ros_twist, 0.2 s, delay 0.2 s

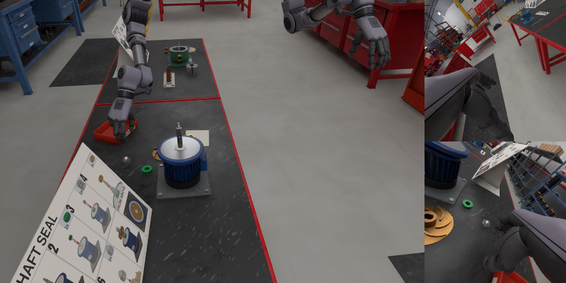R 291 -484 873, -1 0 -100, 83 -55 -1, 52, tips 15 13 124, 24 80 125, 5 81 125, -11 40 66, -27 38 59. L 532 326 1150, 0 0 -100, -100 0 0, 96, tips 15 12 123, 26 -105 124, 5 -106 125, -16 -106 122, -40 -102 103. Base. Camera 1353 -480 1520, -79 25 -56, 31 95 -1

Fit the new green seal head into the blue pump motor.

right_twist: {linear: {x: 0.213, y: 0.063, z: -0.016}, angular: {x: 0.01, y: 0.00, z: 0.60}}
right_gripper: {position: 0.052}
right_thumb: {thumb_x: 0.000, thumb_y: 0.000, thumb_z: 0.000}
right_index: {index_x: 0.000, index_y: 0.000, index_z: 0.000}
right_middle: {middle_x: 0.000, middle_y: 0.000, middle_z: 0.000}
right_ring: {ring_x: 0.000, ring_y: 0.000, ring_z: 0.000}
right_little: {little_x: 0.000, little_y: 0.000, little_z: 0.000}
left_twist: {linear: {x: 0.000, y: 0.000, z: 0.000}, angular: {x: 0.00, y: 0.00, z: 0.00}}
left_gripper: {position: 0.096}
left_thumb: {thumb_x: 0.000, thumb_y: 0.000, thumb_z: 0.000}
left_index: {index_x: 0.000, index_y: 0.000, index_z: 0.000}
left_middle: {middle_x: 0.000, middle_y: 0.000, middle_z: 0.000}
left_ring: {ring_x: 0.000, ring_y: 0.000, ring_z: 0.000}
left_little: {little_x: 0.000, little_y: 0.000, little_z: 0.000}
cmd_vel: {linear: {x: 0.000, y: 0.000}, angular: {z: 0.00}}
